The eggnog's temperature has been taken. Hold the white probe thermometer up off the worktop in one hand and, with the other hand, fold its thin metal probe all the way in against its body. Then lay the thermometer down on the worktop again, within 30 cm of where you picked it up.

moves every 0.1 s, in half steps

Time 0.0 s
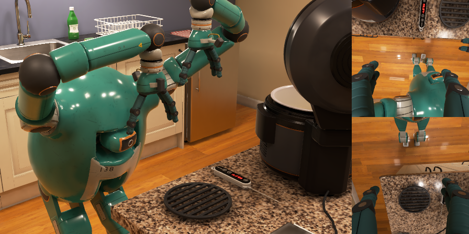C520 R485611545501600500575499566126t500425646i512574647m488574647e424567503 L520593594500600500425500434126t500575645i512426647m488426647e553566653

Lt500499500i500501500m500501500
L501504496500492500500t500491500i500509500m500509500
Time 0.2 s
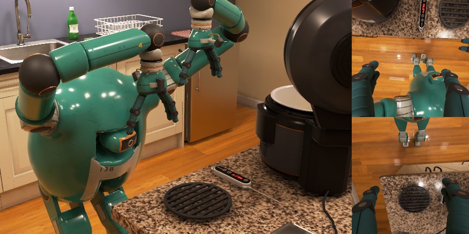C520 R485611545501600500575499566126t500425646i512574647m488574647e424567503 L520593594500600500426500433126t500574646i512427647m488427647e553566653

L505512488500480500500t500488500i500512500m500512500e508508488
L510520480500464500500t500489500i500511500m500511500e510512485
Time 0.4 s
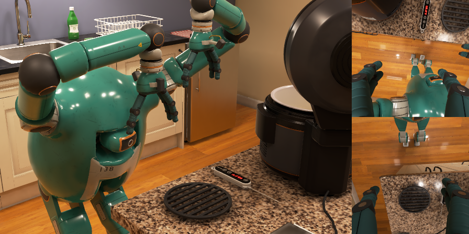C520 R485611545501600500575499566126t500425646i512574647m488574647e424566503 L521595593500600500432500426113t500566646i512436647m488436647e553567652

L515528471500448500500t500491500i500511500m500511500e506506487
L520536462500432500500t500493500i500511500m500511500e503504487
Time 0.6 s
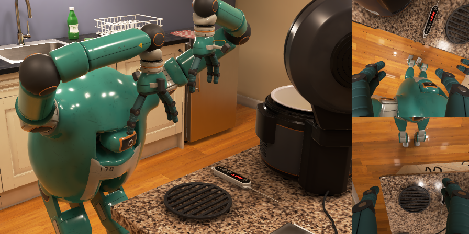C520 R485611545501600500575499566126t500425646i512574647m488574647e424567503 L522598589500600500450500413102t500561646i512441647m488441647e554568651

L521542455499418501500t500494500i500511500m500511500e502502486
L525548450499410501500t500494500i500511500m500511500e503504484
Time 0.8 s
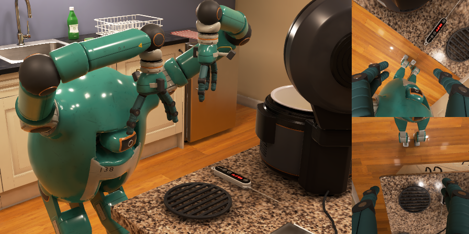C520 R485611545501600500575499566126t500425646i512574647m488574647e424567503 L525603584500600500480500402092t500557646i512448647m488448647e554568649

L527548449499408501500t500494500i500511500m500511500e503502481
L525550450497408503500t500493500i500511500m500511500e503502479
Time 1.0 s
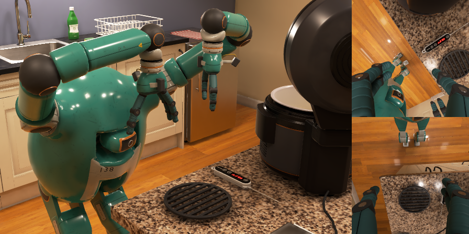C520 R485611545501600500575499566126t500425646i512574647m488574647e424567503 L528608578499600500514500401082t500554646i512454647m488454647e555568647

L525550450499406504500t500492500i500511500m500511500e504504480
L527550452499406504500t500491500i500512500m500512500e504504477
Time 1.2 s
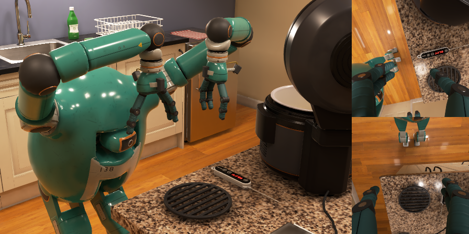C520 R485611545501600500575499566126t500425646i512574647m488574647e424567503 L530614573498600499548500412071t500549646i512461647m488461647e555568644

L527550452499408504500t500491500i500510500m500510500e503504476
L527550452499408507500t500491500i500505500m500505500e503504476
